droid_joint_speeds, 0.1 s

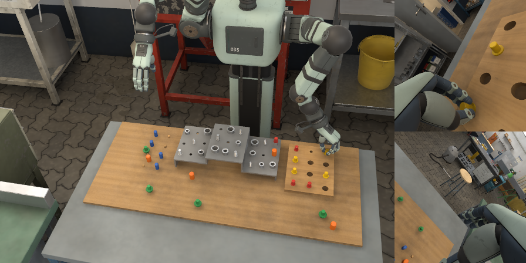R joints 169 -15 -32 103 -39 -31 9, 503 -251 1253, 0 0 -100, 100 0 0, 81, tips 13 -10 103, 18 89 104, 3 90 105, -11 90 102. L joints 122 22 17 127 60 20 69, 387 350 891, 1 0 -100, -34 -94 0, 6, tips 13 -28 104, 20 -45 105, 6 -48 105, -9 -34 53. Torso joints 772. Base. Camera 1514 213 2103, -67 -21 -71, -23 97 -7

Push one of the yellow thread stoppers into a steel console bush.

[0.01, 0.00, 0.00, 0.00, 0.00, 0.00, 0.00, 0.00, 0.000, 0.000, 0.000, 0.000, 0.000, 0.000, 0.000, 0.000, 0.000, 0.000, 0.000, 0.000, 0.33, 0.06, 0.06, 0.19, 0.10, -0.17, -0.08, 1.00, 0.000, 0.000, 0.000, 0.000, 0.000, 0.000, 0.000, 0.000, 0.000, 0.000, 0.000, 0.000, -0.001, 0.000, 0.000, 0.00]
